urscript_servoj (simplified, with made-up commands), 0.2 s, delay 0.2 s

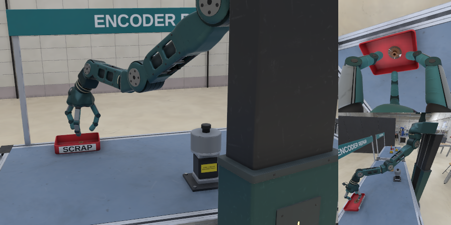R joints -16 49 47 12 -52 161, 687 196 74, 10 3 -99, -85 -51 -10, 61, tips 0 -40 152, 33 19 152, -33 19 153. Torso joints 716. Base. Camera -640 520 476, 86 -45 -25, -46 -89 -1
servoj([-0.2817, 0.8612, 0.8118, 0.2175, -0.9002, 2.8091])
rq_move(150)
set_thumb([0.000, -0.040, 0.152])
set_index([0.033, 0.019, 0.152])
set_middle([-0.033, 0.019, 0.153])
set_torso([0.716])
set_base([0.000, 0.000, 0.0000])

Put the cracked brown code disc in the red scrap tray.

servoj([-0.2806, 0.7982, 1.1703, 0.1841, -1.1932, 2.8762])
rq_move(57)
set_thumb([0.000, -0.068, 0.152])
set_index([0.059, 0.035, 0.153])
set_middle([-0.059, 0.034, 0.153])
set_base([0.000, 0.000, -0.0001])
